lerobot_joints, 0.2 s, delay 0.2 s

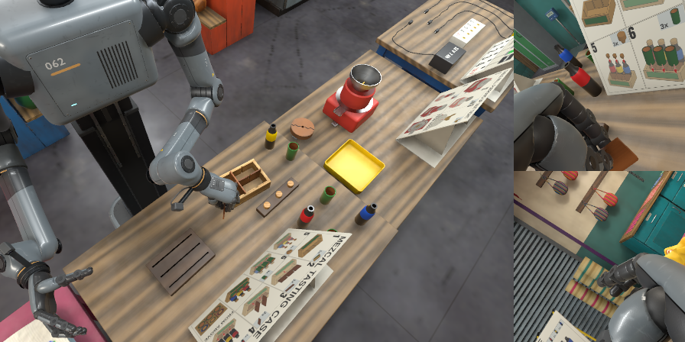R joints -30 12 1 101 -32 33 138, 459 -284 218, 60 79 14, 80 -60 1, 96, tips 17 -13 122, 29 106 123, 6 107 125, -18 107 121. L joints 5 17 -50 112 -25 -109 91, 434 122 128, 0 6 -100, -66 -75 -4, 0, tips 16 -39 123, 24 -53 125, 6 -52 124, -14 -42 56. Torso joints 817. Camera 748 -98 979, -35 38 -86, 63 78 8
{"right_j1.pos": -29.9, "right_j2.pos": 12.4, "right_j3.pos": 1.1, "right_j4.pos": 101.0, "right_j5.pos": -31.7, "right_j6.pos": 33.3, "right_j7.pos": 138.1, "right_grip.pos": 100, "right_thumb_x.pos": 16.9, "right_thumb_y.pos": -12.7, "right_thumb_z.pos": 121.9, "right_index_x.pos": 29.1, "right_index_y.pos": 106.0, "right_index_z.pos": 123.5, "right_middle_x.pos": 5.6, "right_middle_y.pos": 107.0, "right_middle_z.pos": 124.6, "right_ring_x.pos": -18.0, "right_ring_y.pos": 106.8, "right_ring_z.pos": 121.1, "left_j1.pos": 5.1, "left_j2.pos": 16.9, "left_j3.pos": -49.8, "left_j4.pos": 111.7, "left_j5.pos": -25.4, "left_j6.pos": -108.9, "left_j7.pos": 91.5, "left_grip.pos": 0, "left_thumb_x.pos": 16.3, "left_thumb_y.pos": -38.8, "left_thumb_z.pos": 122.9, "left_index_x.pos": 24.0, "left_index_y.pos": -52.9, "left_index_z.pos": 124.8, "left_middle_x.pos": 5.6, "left_middle_y.pos": -52.5, "left_middle_z.pos": 123.7, "left_ring_x.pos": -13.5, "left_ring_y.pos": -42.3, "left_ring_z.pos": 56.2, "t1.pos": 817.5}

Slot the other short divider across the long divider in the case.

{"right_j1.pos": -29.8, "right_j2.pos": 12.4, "right_j3.pos": 1.0, "right_j4.pos": 101.0, "right_j5.pos": -31.8, "right_j6.pos": 33.1, "right_j7.pos": 138.1, "right_grip.pos": 100, "right_thumb_x.pos": 16.8, "right_thumb_y.pos": -12.7, "right_thumb_z.pos": 121.9, "right_index_x.pos": 29.1, "right_index_y.pos": 105.9, "right_index_z.pos": 123.5, "right_middle_x.pos": 5.6, "right_middle_y.pos": 107.0, "right_middle_z.pos": 124.6, "right_ring_x.pos": -18.0, "right_ring_y.pos": 106.8, "right_ring_z.pos": 121.1, "left_j1.pos": -3.5, "left_j2.pos": 12.8, "left_j3.pos": -37.6, "left_j4.pos": 114.2, "left_j5.pos": -32.7, "left_j6.pos": -113.9, "left_j7.pos": 91.0, "left_grip.pos": 0, "left_thumb_x.pos": 22.1, "left_thumb_y.pos": -73.3, "left_thumb_z.pos": 104.2, "left_index_x.pos": 22.0, "left_index_y.pos": -33.7, "left_index_z.pos": 115.1, "left_middle_x.pos": 5.6, "left_middle_y.pos": -36.9, "left_middle_z.pos": 114.3, "left_ring_x.pos": -13.3, "left_ring_y.pos": -42.0, "left_ring_z.pos": 56.8, "t1.pos": 817.3}
